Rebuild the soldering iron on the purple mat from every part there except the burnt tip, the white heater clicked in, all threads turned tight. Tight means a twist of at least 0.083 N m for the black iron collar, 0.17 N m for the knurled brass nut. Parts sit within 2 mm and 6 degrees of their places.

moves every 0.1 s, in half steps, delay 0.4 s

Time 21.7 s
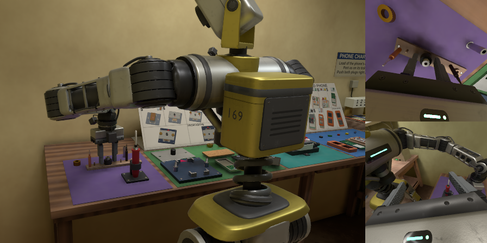C514 R511533504442523422419492558110e592568525 L434610517500600500579500562041e423541447

L500500500500500500472
hold
hold
hold
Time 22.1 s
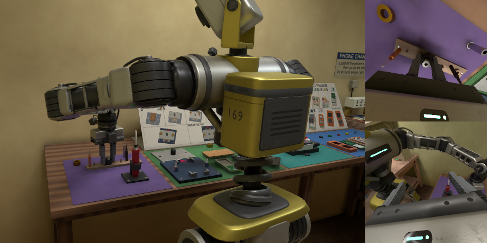C514 R511533504442523422419492558110e592568525 L434610517500600500579500562027e423542447

L500480500500492500500
L501456498500482500500
L504432495500474500500
L511418491500468500500
L523414483500464500500
L531418474500464500500
L536420470498464499500
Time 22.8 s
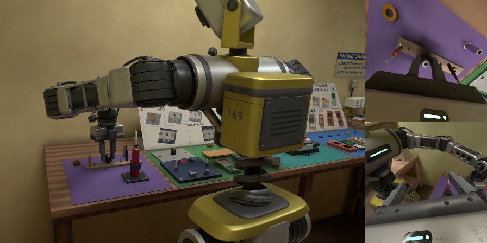C514 R511533504442523422419492558110e592568525 L434606517500600500575500567027e422540447

L537422469498464499500
L543428466498464499500
L548436459498462499500
L556448453497462500500
